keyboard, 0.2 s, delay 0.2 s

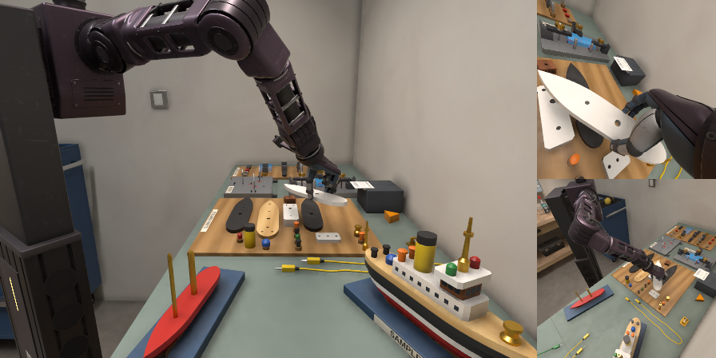R 127 243 764, -4 99 11, 85 -2 53, 44, tips 12 11 104, 20 68 105, 5 68 105, -8 35 48, -18 34 43. Base. Camera 357, 0 26 97, 100 1 0

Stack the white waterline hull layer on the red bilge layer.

> a28 r14 s24 q8 x14
